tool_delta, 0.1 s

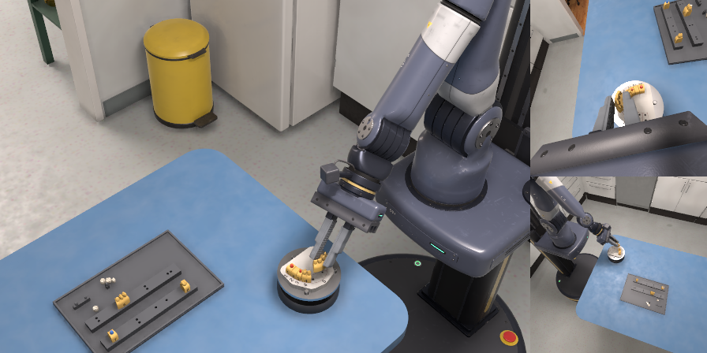R 98 954 745, -43 72 -55, -79 0 62, 17. Base. Camera 1061, 0 72 70, 100 0 0

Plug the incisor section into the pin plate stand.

R490501510499500501494 B500500500
